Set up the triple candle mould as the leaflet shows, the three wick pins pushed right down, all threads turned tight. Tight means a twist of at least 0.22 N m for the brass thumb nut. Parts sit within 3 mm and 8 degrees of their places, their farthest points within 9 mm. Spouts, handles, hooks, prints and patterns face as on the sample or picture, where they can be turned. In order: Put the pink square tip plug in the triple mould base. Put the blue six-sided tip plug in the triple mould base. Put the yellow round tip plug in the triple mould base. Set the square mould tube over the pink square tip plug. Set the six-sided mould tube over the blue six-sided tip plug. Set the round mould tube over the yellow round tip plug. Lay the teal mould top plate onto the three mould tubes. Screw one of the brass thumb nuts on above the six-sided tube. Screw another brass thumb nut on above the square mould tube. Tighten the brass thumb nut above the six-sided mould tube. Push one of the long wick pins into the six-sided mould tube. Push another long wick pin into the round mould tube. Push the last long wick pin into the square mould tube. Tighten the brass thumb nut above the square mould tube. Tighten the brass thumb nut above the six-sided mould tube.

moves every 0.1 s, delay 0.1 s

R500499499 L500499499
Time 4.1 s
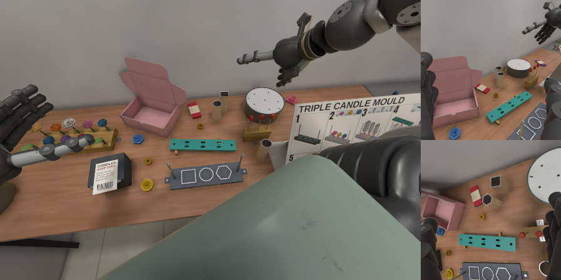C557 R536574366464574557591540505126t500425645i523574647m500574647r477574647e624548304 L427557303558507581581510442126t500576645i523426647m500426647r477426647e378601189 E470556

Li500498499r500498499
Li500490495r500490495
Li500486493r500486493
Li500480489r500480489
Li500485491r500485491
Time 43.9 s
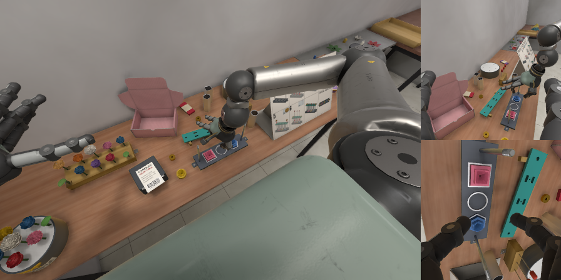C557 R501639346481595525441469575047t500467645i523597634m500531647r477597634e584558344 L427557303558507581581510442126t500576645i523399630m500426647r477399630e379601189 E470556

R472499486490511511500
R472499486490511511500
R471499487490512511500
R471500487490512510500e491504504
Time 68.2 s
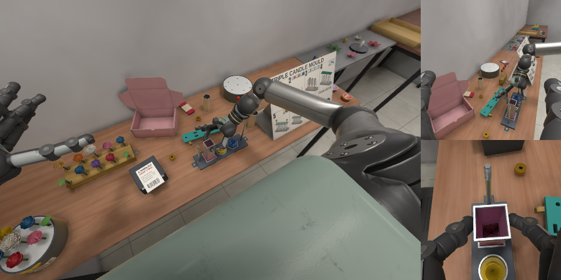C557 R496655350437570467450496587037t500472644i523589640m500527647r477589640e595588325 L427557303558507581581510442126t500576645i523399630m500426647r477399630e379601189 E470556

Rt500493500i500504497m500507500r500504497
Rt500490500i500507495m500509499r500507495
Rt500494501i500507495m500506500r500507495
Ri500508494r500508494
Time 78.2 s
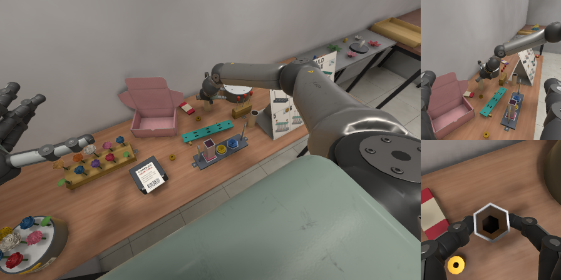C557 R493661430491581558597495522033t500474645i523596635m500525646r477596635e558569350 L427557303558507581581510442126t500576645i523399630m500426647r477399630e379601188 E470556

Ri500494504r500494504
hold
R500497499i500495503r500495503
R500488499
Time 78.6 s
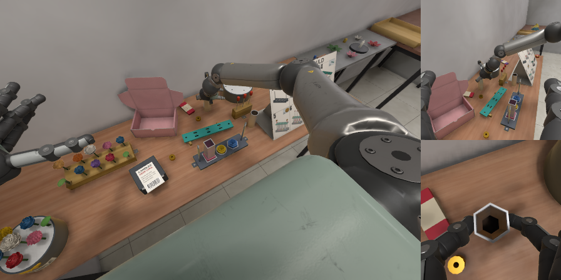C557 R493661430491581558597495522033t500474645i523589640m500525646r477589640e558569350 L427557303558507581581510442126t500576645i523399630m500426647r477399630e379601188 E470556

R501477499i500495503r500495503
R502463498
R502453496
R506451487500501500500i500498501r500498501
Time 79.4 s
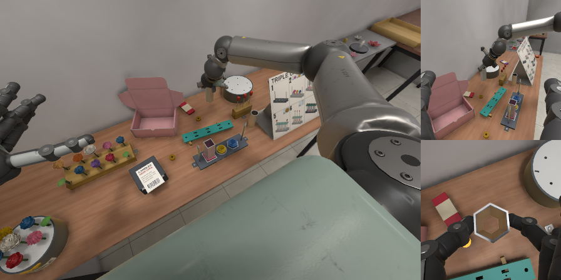C557 R498633418493580559598495518033t500474645i523583643m500525646r477583643e574557349 L427557303558507581581510442126t500576645i523399630m500426647r477399630e379601188 E470556

R526496449500505499500
R525500450500505500500
R525501449499506500500e516495494
R526502449499506499500e510488497
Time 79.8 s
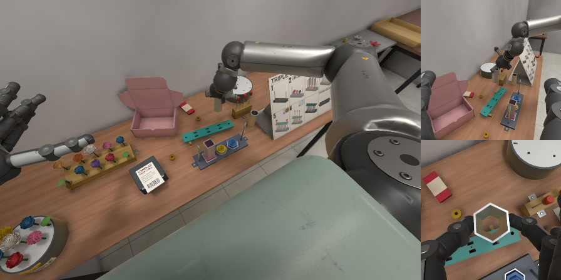C557 R509631397497580560599495511033t500474645i523582644m500525646r477582644e583556345 L427557303558507581581510442126t500576645i523399630m500426647r477399630e379601188 E470556

R526502449499506499500e505483499
R525506448499505499500e500482501
R524511451499505499500e493479505
R520521460499505500500e487483506
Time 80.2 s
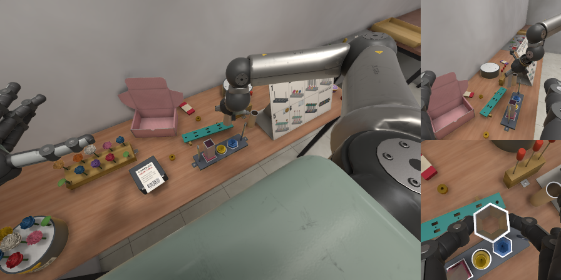C557 R520633376502580559600494504033t500474645i523582644m500525646r477582644e585548345 L427557303558507581581510442126t500576645i523399630m500426647r477399630e379601189 E470556

R515531472499504500500e483491508
R509531485e486500507
R503524495e492507504
R500512499e496507501 Le501499500
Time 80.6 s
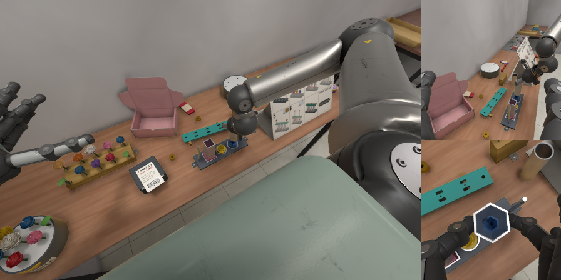C557 R525643366505581559600495500033t500474645i523582644m500525646r477582644e579546347 L427556303558507581581509442126t500576645i523399630m500426647r477399630e378600189 E470556

R501503499
hold
hold
R500505500t500520493m500470487
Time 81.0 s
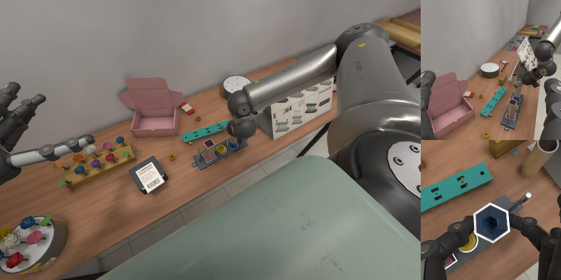C557 R525646366505581559600494500033t500474645i523582644m500525646r477582644e580548347 L427557303558507581581510442126t500576645i523399630m500426647r477399630e379601189 E470556

R499511501500500499500t500529487m500457477
R500512500t500531486m500454474
R500509500i500499500r500499500
R501507499t500531486
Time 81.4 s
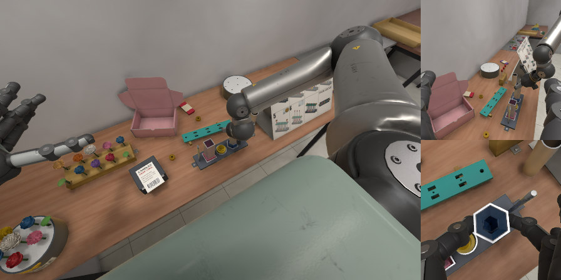C557 R525651366506581558600493499032t500475644i523582644m500524646r477582644e579550347 L427557303558507581581509442126t500576645i523399630m500426647r477399630e379601189 E470556

R501507498i500499500r500499500
R501508498i500497501r500497501
R501509499
R501509499
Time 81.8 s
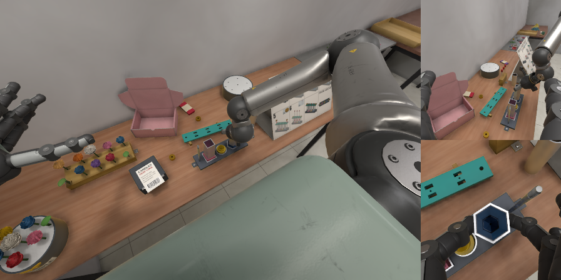C557 R525654367506581559600494500032t500475644i523579645m500525646r477579645e578552348 L427557303558507581581510442126t500576645i523399630m500426647r477399630e379601189 E470556

R501509498
R501510498
hold
R502509499
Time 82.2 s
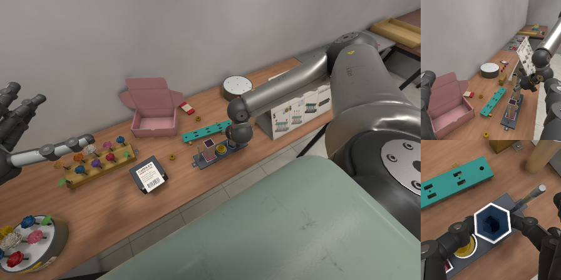C557 R525654368505580560600494499031t500476644i523578645m500525646r477578645e578553349 L427557303558507581581510442126t500576645i523399630m500426647r477399630e379601190 E470556

hold
R502509498
R502508498
R502505498
R502501498
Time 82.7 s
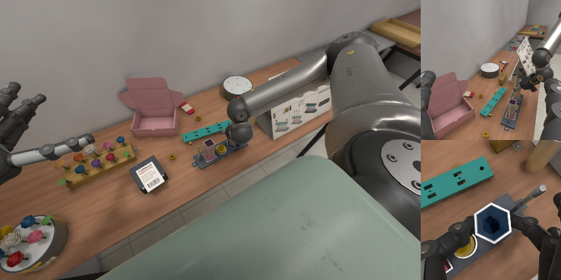C557 R525654367506580559600493499031t500476644i523578645m500525646r477578645e578552348 L427557303558507581581510442126t500576645i523399630m500426647r477399630e379601190 E470556

hold
hold
hold
hold
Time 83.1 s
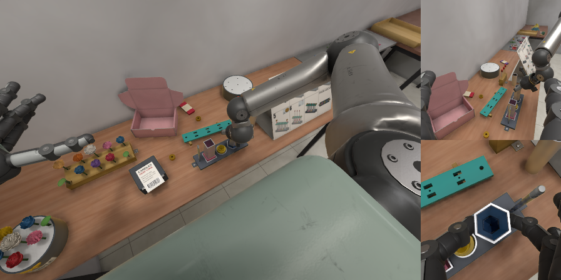C557 R525654367506581559600493500031t500476644i523578645m500525646r477578645e578552348 L427557303558507581581510442126t500576645i523399630m500426647r477399630e379601189 E470556

Rt500524490m500463483
Rt500508498m500486497
Rt500499500m500500501
hold
Rm500500499
Rt500499500m500500499
Rt500498500m500502499
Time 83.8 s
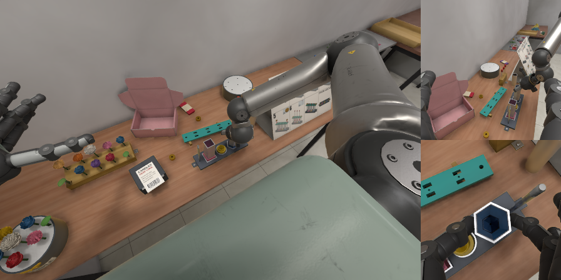C557 R525654367506581559600493500036t500474644i523578645m500528646r477578645e578552347 L427557303558507581581509442126t500576645i523399630m500426647r477399630e379601189 E470556

R501499499t500492500i500508496m500506500r500508496
Rt500490500i500516491m500508500r500516491
Ri500517490m500505500r500517490
Rt500496501i500515490r500515490
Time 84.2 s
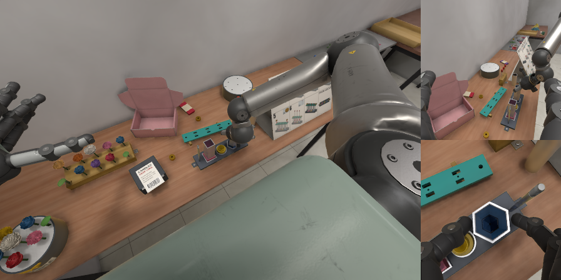C557 R525654366506581558600493500051t500466644i523591638m500534646r477591638e579552347 L427557303558507581581510442126t500576645i523399630m500426647r477399630e379601189 E470556

Ri500510492r500510492
R500498499i500507494r500507494
R500489499
R500480499i500503498r500503498
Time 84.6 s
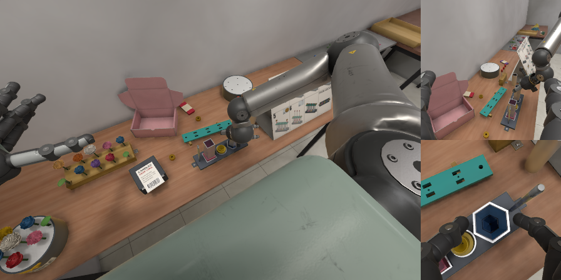C557 R525653366505581558600493500052t500464645i523601630m500534646r477601630e579551347 L427557303558507581581510442126t500576645i523399630m500426647r477399630e379601189 E470556

R501477499
R501478499
R500486499
hold
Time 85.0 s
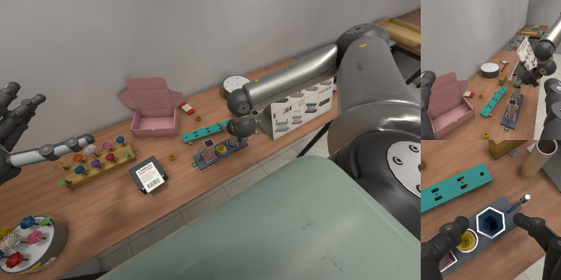C557 R525644367505581558600494500052t500464645i523603629m500534646r477603629e580548347 L427557303558507581581510442126t500576645i523399630m500426647r477399630e379601189 E470556

hold
hold
hold
R501499499
R500495502
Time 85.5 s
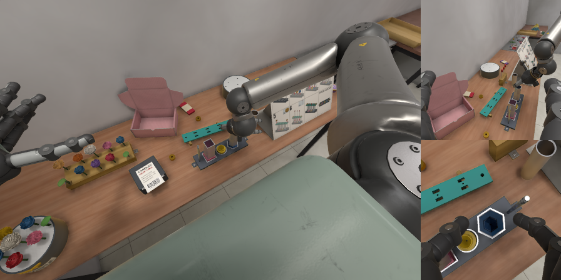C557 R525645366506581558600493500052t500464645i523603629m500534646r477603629e580548347 L427557303558507581581510442126t500576645i523399630m500426647r477399630e379601189 E470556

R497489507
R494480513e500488500
R492471518e500480499
R490464523e497472500
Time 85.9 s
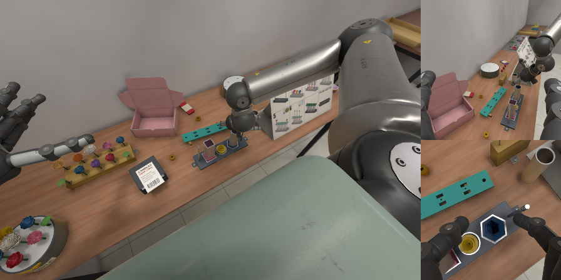C557 R523639371505581558600494500052t500464645i523603629m500534646r477603629e580543347 L427557303558507581581510442126t500576645i523399630m500426647r477399630e379601188 E470556

R489462525e497473499
R488459527e496471498
R488458527e497470497
R488458527e497474497
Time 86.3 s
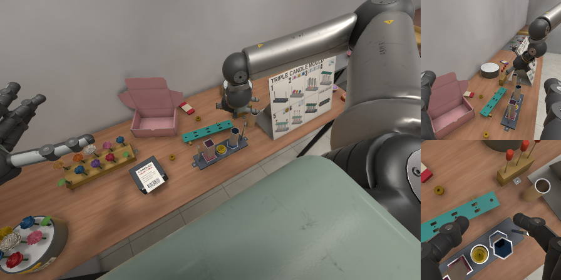C557 R518622382505581558600494500052t500464645i523603629m500534646r477603629e579530346 L427557303558507581581510442126t500576645i523399630m500426647r477399630e379601189 E470556

R489460526e494475497
R490461525e491474497
R490464523e492479497
R491469520e493486498
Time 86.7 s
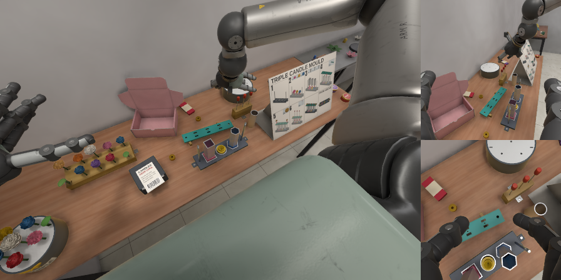C557 R513605394506581558600493499052t500464645i523603629m500534646r477603629e576520344 L427557303558507581581510442126t500576645i523399630m500426647r477399630e379601188 E470556

R494477515e494491499
R496485509
R499493503
hold
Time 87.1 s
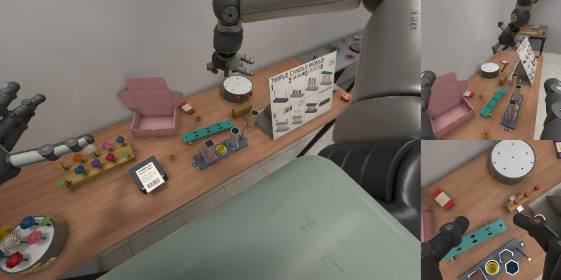C557 R511597400506581558600493499052t500464645i523603629m500534646r477603629e575517344 L427557303558507581581510442126t500576645i523399630m500426647r477399630e379601189 E470556

hold
hold
R501500498500499500500
hold
B500496500
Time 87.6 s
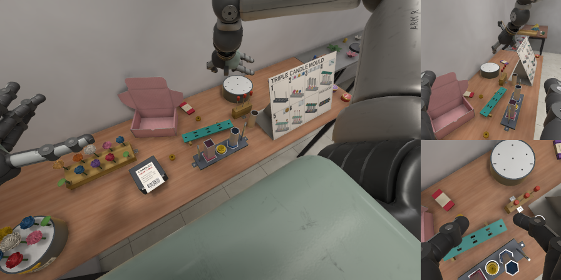C557 R511597400505581558600493500052t500464645i523603629m500534646r477603629e575517344 L427557303558507581581510442126t500576645i523399630m500426647r477399630e379601189 E470556

B500490500
B500482500
B500474500
B500467500
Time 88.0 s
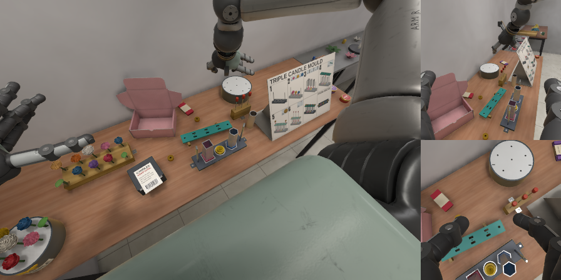C557 R511596400506581559600493500052t500464645i523603629m500534646r477603629e578517345 L428557303558507581581509442126t500576645i523399630m500426647r477399630e382601190 E470556

B500461501
B500455501
B499449501
B499444500
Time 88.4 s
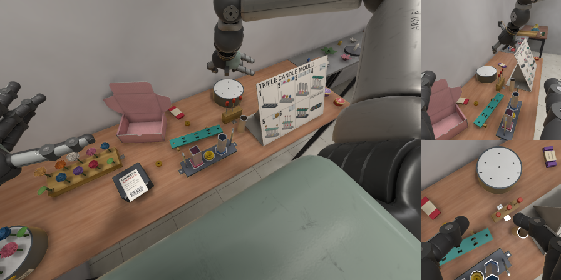C557 R511597400505581558600493500052t500464645i523603629m500534646r477603629e578517345 L428557303558507581581510442126t500576645i523399630m500426647r477399630e382601190 E470556

B500440500
B500436500
B499433501
B499429501
